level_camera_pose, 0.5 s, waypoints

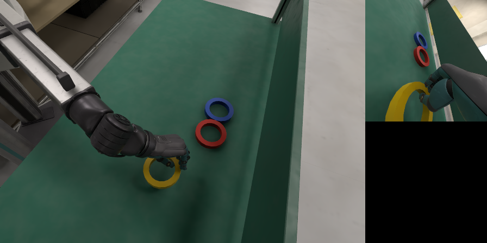R 16 564 215, 24 93 -28, 85 -6 52, 9, tips 15 37 121, 21 62 123, 4 61 123, -13 56 119, -28 58 108. Camera 622, 6 84 53, 100 -7 0
R504641304524593472585494552009t500500500i500500500m500500500r500500500l500500500

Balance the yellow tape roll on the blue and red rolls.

R521638324526593474580494560000t503529485i500481494m501491496r500499499
